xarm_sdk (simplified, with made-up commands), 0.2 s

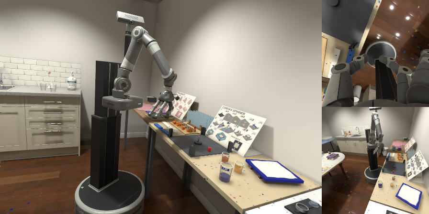R 435 53 205, -1 -1 -100, -19 -98 1, 28, tips 0 -30 175, 30 121 160, 0 21 176, -30 121 160. Base. Camera 1062 -1026 516, -51 83 -20, 84 54 10
arm.set_servo_cartesian([435.3, 52.5, 204.6, 179.3, 0.2, -10.7])
arm.set_gripper_position(154)
arm.move_thumb(0.0, -30.3, 175.3)
arm.move_index(30.3, 121.5, 159.8)
arm.move_middle(0.0, 20.6, 176.3)
arm.move_ring(-30.3, 121.5, 159.8)
base.move(0.0, 0.0, 0.0)

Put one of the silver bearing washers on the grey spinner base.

arm.set_servo_cartesian([442.2, 111.9, 190.5, 179.7, -0.1, 5.8])
arm.set_gripper_position(197)
arm.move_thumb(0.0, -30.5, 175.4)
arm.move_index(30.3, 125.2, 157.0)
arm.move_middle(0.0, 28.1, 177.9)
arm.move_ring(-30.3, 125.2, 157.0)
base.move(0.1, 0.0, 0.0)
